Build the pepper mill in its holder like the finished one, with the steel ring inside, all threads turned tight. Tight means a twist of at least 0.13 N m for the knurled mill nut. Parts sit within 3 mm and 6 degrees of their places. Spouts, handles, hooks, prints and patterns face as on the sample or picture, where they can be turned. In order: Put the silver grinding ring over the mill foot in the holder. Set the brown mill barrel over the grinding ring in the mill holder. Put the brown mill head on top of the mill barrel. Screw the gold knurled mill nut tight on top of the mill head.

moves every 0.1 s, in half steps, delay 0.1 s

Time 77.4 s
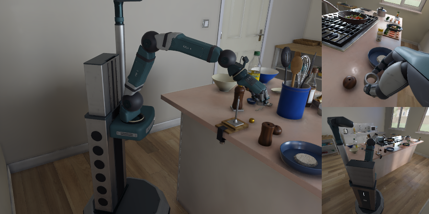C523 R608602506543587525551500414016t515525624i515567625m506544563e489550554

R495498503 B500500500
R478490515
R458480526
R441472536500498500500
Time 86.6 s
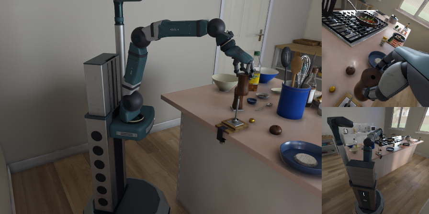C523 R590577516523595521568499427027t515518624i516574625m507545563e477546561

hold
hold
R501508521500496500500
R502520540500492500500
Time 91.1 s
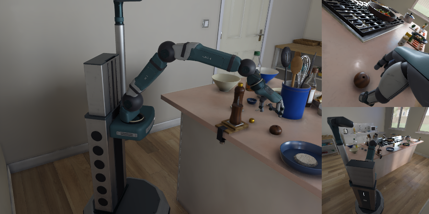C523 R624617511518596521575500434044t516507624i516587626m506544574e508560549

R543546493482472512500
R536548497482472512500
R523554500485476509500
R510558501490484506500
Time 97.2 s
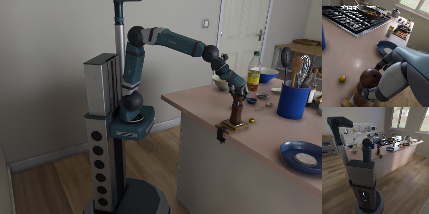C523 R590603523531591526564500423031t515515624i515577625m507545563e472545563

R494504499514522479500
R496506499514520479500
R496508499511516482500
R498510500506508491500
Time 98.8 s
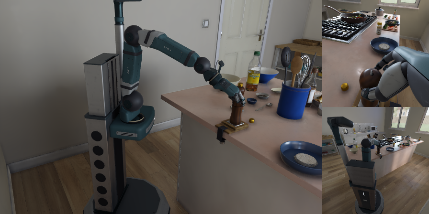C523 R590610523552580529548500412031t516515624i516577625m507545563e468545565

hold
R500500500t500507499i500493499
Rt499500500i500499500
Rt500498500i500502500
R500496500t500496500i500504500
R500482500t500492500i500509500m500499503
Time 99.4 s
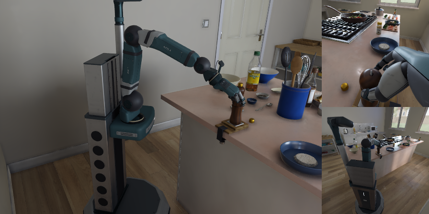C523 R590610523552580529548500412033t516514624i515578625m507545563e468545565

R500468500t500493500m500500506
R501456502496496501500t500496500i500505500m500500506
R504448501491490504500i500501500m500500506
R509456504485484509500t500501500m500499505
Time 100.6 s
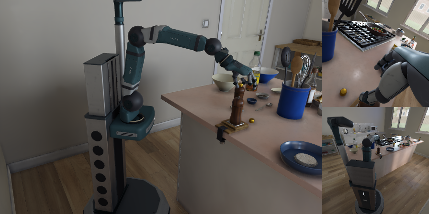C523 R598593527531594515577484439043t516508624i515587626m507543574e473545563

R530504518480474507500
R528508518480474507500
R527514517480474507500
R525518517480474507500
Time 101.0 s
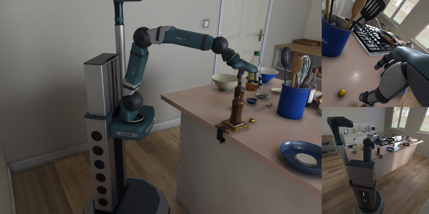C523 R604594531522597503590481461043t516508624i515587626m507543574e481547562

R523522514478474507500
R521524514478474507500
R519528513478474507500
R515530512478474507500
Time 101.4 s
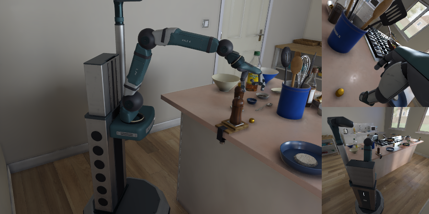C523 R609598533518598492596481480043t516508624i515587626m507543574e485548561

R514532510478476507500
R512534509478476507500
R510534509478476507500
R509536506478476507500
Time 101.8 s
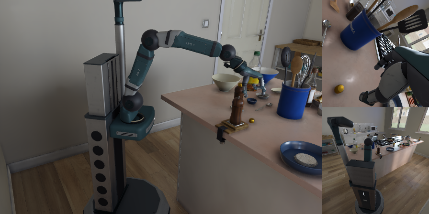C523 R612605535516596478599484502043t516508624i515587626m507543574e489549561

R507536506478474507500
R505538505478474507500
R503538505478476507500
R503538503478476507500
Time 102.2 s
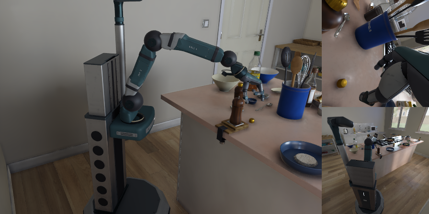C523 R613614535517591463596493526043t516508624i515587626m507543574e493550561

R501536502478476505500
R500524502487486503500
R500506502496496501500
R500500500
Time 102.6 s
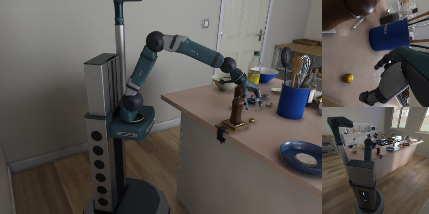C523 R614620536520587454592500539043t516508624i515587626m507543574e494551561

R500500500
R500504500t500506500i500495500
R500526500t500512500i500489500
R500550498i500489500
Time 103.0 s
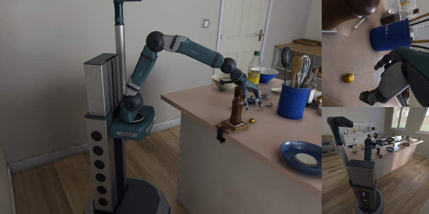C523 R614623536520587454592500539035t516513624i515582626m507543574e495551561

R500562498t500501500i500499500
R500562500t500505499i500495499m500500499
R500550500t500502500i500496500m500501500
R500534500
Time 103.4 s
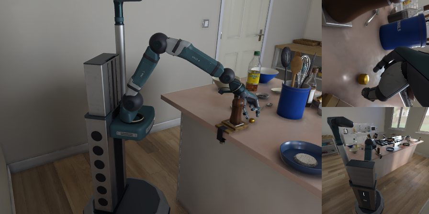C523 R614634535520587454592500539026t515518624i515576625m507543574e498552560

R498518500t500501500i500498500
R500506500t500507499i501493499m500500498
Rt500502500i500497500m500499500
Rt499500500i500501500m500500501
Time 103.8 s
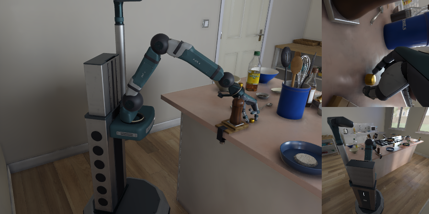C523 R614638535520587454592500539019t516523624i516570625m507544573e500553560

Rt499502501i499497501
hold
Rt500504500i500495500
Rt500505500i500493500
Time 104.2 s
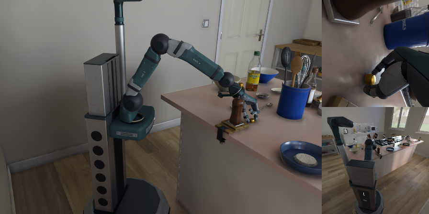C523 R614638535520587454592500539016t515524625i515567626m507544575e500553560

Rt500505500i500493500
Rt500505500i500493500
Rt501502500i501496499
Rt501507498i501492497m500500498
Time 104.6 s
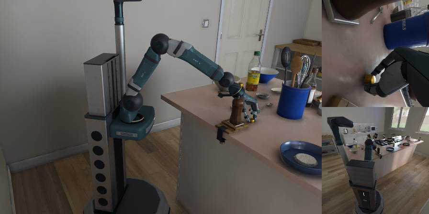C523 R614638535520587454592500539011t515527625i515562627m507544575e500553560

Rt501512497i502489496m500500497
Rt501513496i502488496
R500496500t501514496i502487496m500500497
R500480500m500500497
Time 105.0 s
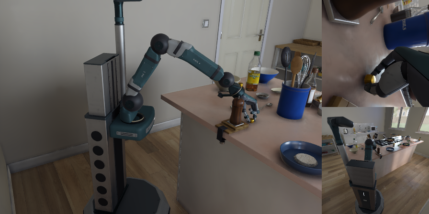C523 R614638535520587454592500539010t515528624i516561626m507544572e500553560

R500460500t501513497m500500497
R498438500m500500497
R496420499
R489406493500502500500m500500497
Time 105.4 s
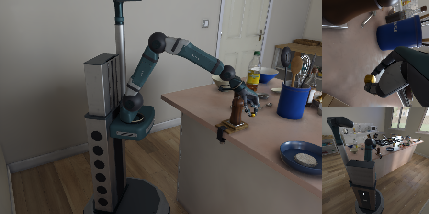C523 R614627535520587454592500539010t515528624i515561626m507544568e497552560

R481400487
R464404480500506500500m500500497
R447414472500508500500
R434428468500508500500m500500497
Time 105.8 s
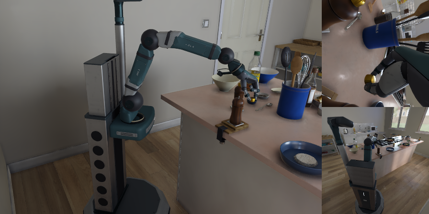C523 R608606532518587453593500536010t515528624i515561626m507544565e488549561

R429446469500510500500
R435470473500510502500
R444492477500508502500
R467500485
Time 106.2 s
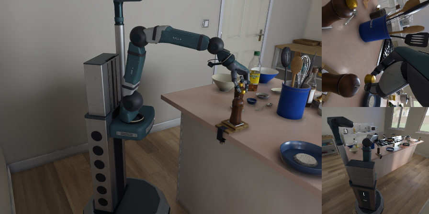C523 R593596526515587452595500530010t515528624i515561626m507544563e475546563

hold
hold
hold
R500502500
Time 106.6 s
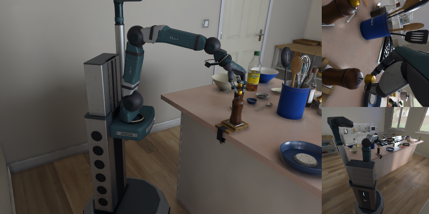C523 R590597525515587452596500529010t515528624i515561626m507544563e471545564

R502504500
R504508501
R502510500
R500510500
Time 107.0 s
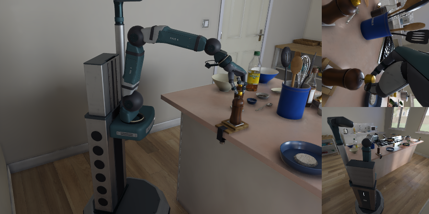C523 R591598525515587452596500529010t515528624i515561626m507544563e472545564

R500510500
R500510500
R500510500
R500510500
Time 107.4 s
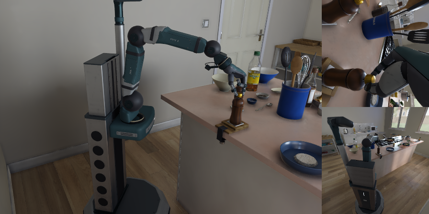C523 R591601525515587452596500529010t515528624i515561626m507544563e472545564

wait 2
Rt501510497i502491497
R500498500t500503499i500497499
Rt500499500i500501500
R500498500502502500500t500497500i499503500
R500498498512510503500t500495500i500505500
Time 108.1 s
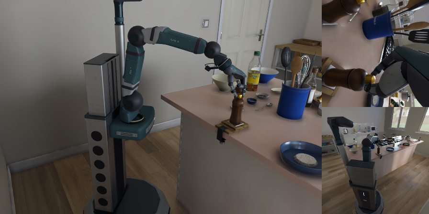C523 R591601525514587453596500528013t515526625i515563626m507544563e472545564

R503498497521520505500t500494500i500509500m500501504
R503500495524526504500t500498500i500506500m500499504
R501500494524526504500m500498508
R501498496524526502500t500502500m499499507
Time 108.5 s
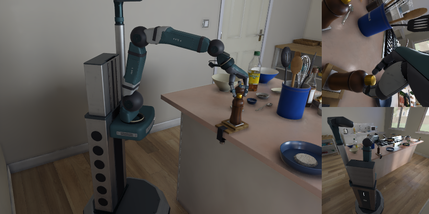C523 R591601525505593464599500514020t515522624i515570626m507544566e475546563

R501500496523528500500m499500506
R501500494523528500500i500499500m500500502
R500498494521528499500m500501502
R499500496521528497500
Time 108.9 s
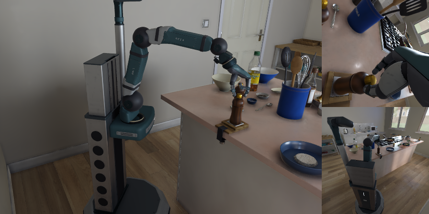C523 R591601525499598481600500492018t515524625i515570626m506543573e478546562

R499500496522530495500
R499500496520530495500m500500501
R499500496518526494500
R499500496511516497500
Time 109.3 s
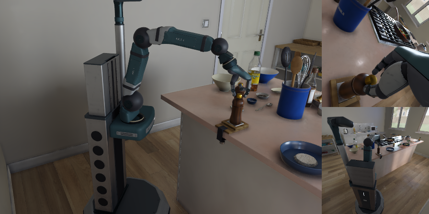C523 R591601524499600497595500470018t515524624i515570626m506544574e479546561

hold
hold
hold
Rt500505500i500494500
hold
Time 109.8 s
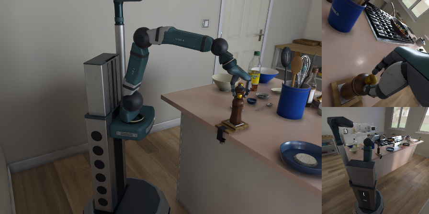C523 R591601524500600500594500466018t515524624i515570626m506544574e479547561

Rt500505500i500493500
Rt499500500i501493500
Ri501493500
Rt500505499i500495498m500500499
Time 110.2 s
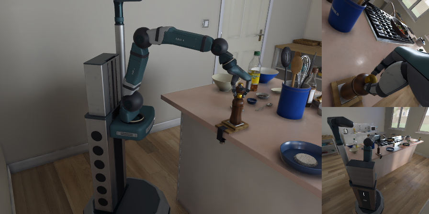C523 R591601524500600500594500466012t515526625i516562627m506544574e479546561

Rt501511498i501492497m500500497
Rt502515496i502489496
Rt501513496m500500497
Rt501514496i502487496m500500497
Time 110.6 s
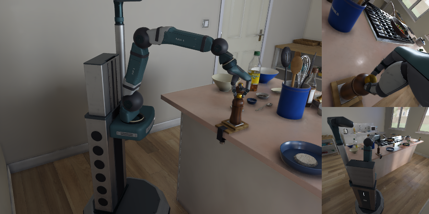C523 R591601524500600500594500466009t515529624i516562626m506544571e479547561

Rm500500497
Rt501513497m500500497
R500498500
Rm500500497
hold
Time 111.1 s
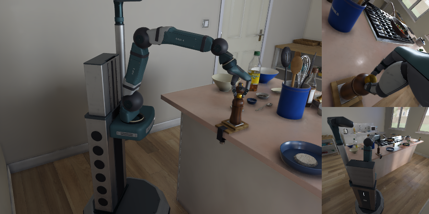C523 R591601524500600500594500466010t515529624i516562626m507544568e479546561

Rm500500497
hold
Rm500500497
hold
hold
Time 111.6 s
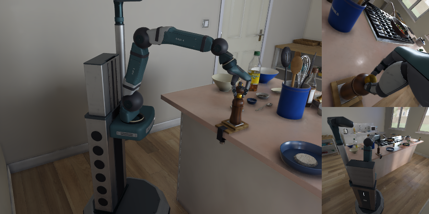C523 R591601524500600500594500466010t515529624i516562626m507544564e479546561

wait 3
Rt501506498i501494498m500500501
Rt500496500i500504500m500500502
Rt498495500i501505500m500500503
Rt493498500i506503500m500500503
Rt488502500i511498500m500500503
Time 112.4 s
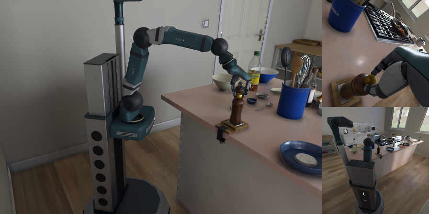C523 R591601524500600500594500466015t514525624i516565626m507544565e479546561

Rt486506500i513494500
Rt491508500i509493500
Rt499509500i502491499m500500501
Rt507512499i495488497
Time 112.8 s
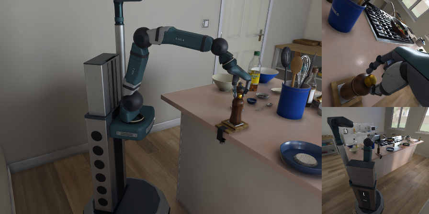C523 R591601524500600500594500466006t500531625i530560626m507544567e479546561

Rt510513498i493487496m500500501
Rt511508499i494491497
Rt511507499m500500501
R500500500t511508499i494491497
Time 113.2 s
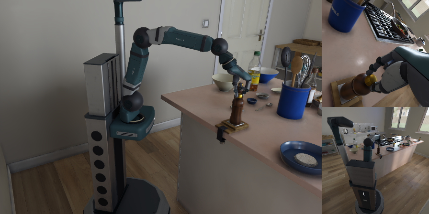C523 R591601524500600500594500466002t503533625i527557626m507544568e479546561

Rt511509498i494491496
Rt512510497i494490495
Rt512511496i494490495
Rt512512496i495489496m500500501
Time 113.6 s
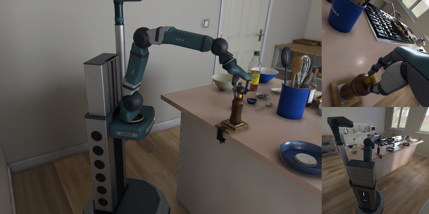C523 R591601524500600500594500466008t509529625i521560626m507544569e479546561

Rt511514496i496488496
hold
Rt503500500i498501500
Rt502497500i499504500
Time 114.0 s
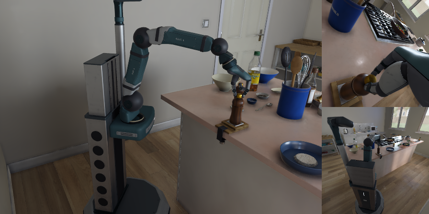C523 R591601524500600500594500466011t516527625i515563626m507544570e479546561

Rt501496500i500504500
Rt497498499i504502499
Rt490501500i510499500
Rt485505500i514495500
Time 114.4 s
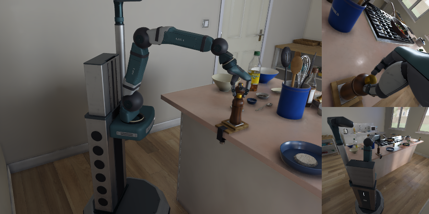C523 R591601524500600500594500466016t514524625i517566626m507544570e479546561

Rt486507500i512493500
Rt494509499i505492499
Rt503511499i497490498
Rt510513499i493487497
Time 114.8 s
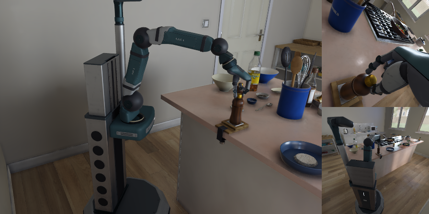C523 R591601524500600500594500466004t500532625i530558625m507544570e479546561

Rt512509499i494490497
hold
Rt511509498i494491496
Rt511509498i494491496
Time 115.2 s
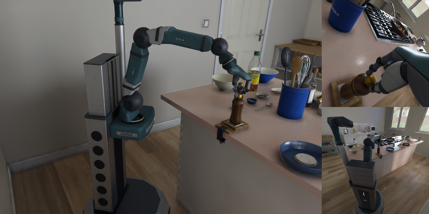C523 R591601524500600500594500466004t504532625i528556626m507544570e479546561

Rt512510497i494491495
Ri494490496
Rt511513496i494489496
hold
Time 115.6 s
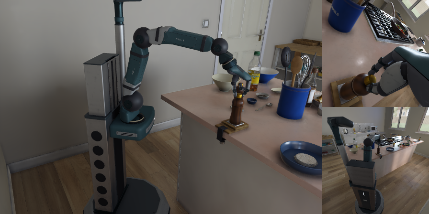C523 R591601524500600500594500466009t512529625i520561626m507544570e479546561

Rt508514496i498487496
Rt503500499i498501499
Rt501497499i498503499
Rt500496500i499505500
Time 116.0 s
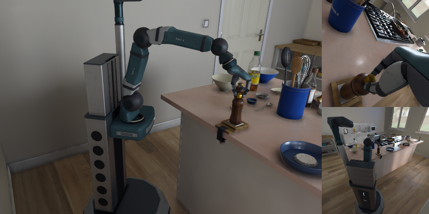C523 R591601524500600500594500466012t517527625i515563626m507544570e479546561

Rt498497500i501503500
Rt492499500i507501500
Rt486503500i513497500
Rt485507500i514494500
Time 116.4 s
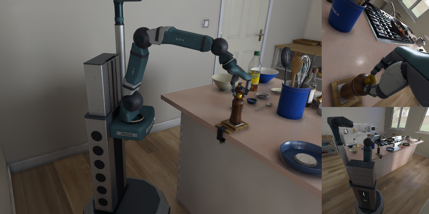C523 R591601524500600500594500466015t512525625i520565626m507544570e479546561

Rt491508500i509492500
Rt500510500i500490499
Rt508512499i494488497
Rt510513498i492487496
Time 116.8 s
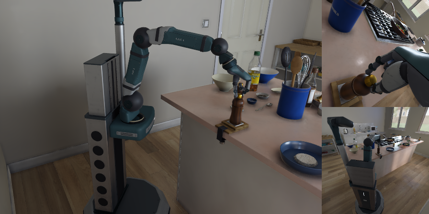C523 R591601524500600500594500466002t501533625i529556626m507544570e479546561

Rt511508499i494491497
R500500500t511507499
Rt512508498i495491496
Rt511509497i494491495
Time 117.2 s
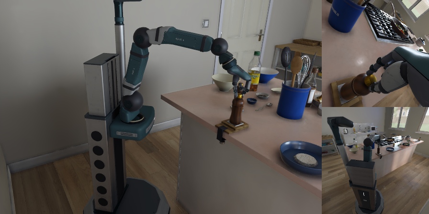C523 R591601524500600500594500466004t505532625i526557626m507544570e479546561

Rt512510497i494490495
Rt511512496i494490495
Rt510513496i495489496
Rt509514496
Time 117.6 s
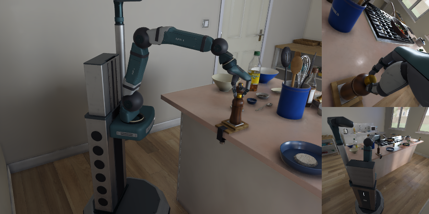C523 R591601524500600500594500466009t511529625i520560626m507544570e479546561

hold
Rt503499500i499502500
Rt501496499i499505500
hold
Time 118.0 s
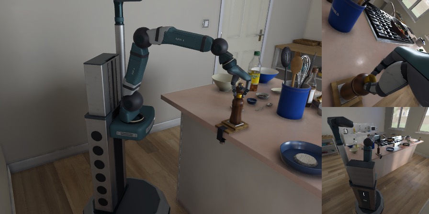C523 R591601524500600500594500466013t516527625i515564626m507544570e479546561

Rt495498500i505502500
Rt488501500i511498500
Rt484506500i514494500
Rt488508500i511492500
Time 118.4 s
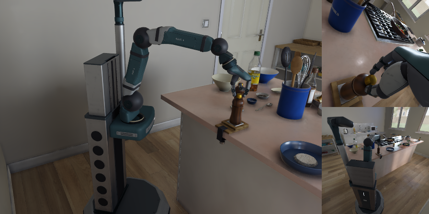C523 R591601524500600500594500466013t506526625i526564626m507544570e479546561

Rt496509500i503492499
Rt505511499i496489497
Rt510513498i493487496
Rt512508499i494490497
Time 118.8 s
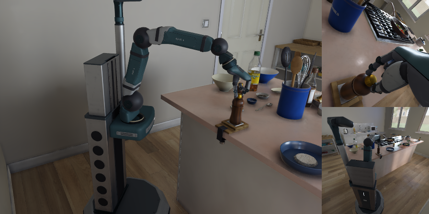C523 R591601524500600500594500466002t502534625i529556625m507544570e479546561

Ri494491497
Rt511508499
Rt511509498i494490496
Rt512511497i494490495
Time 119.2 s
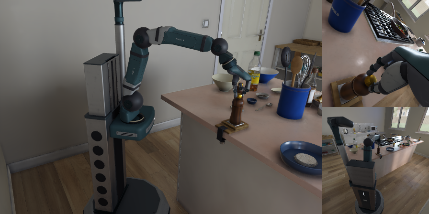C523 R591601524500600500594500466005t505531625i526558626m507544570e479546561

Rt512512496i494490495
Rt511513496i494489495
hold
Rt508515496
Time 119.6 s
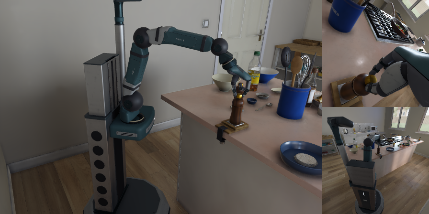C523 R591601524500600500594500466010t513528625i518561626m507544570e479546561

Rt502500499i498501500
Rt500497499i498504500
Rt500496499i499504500
R500500500t496497500i502503500
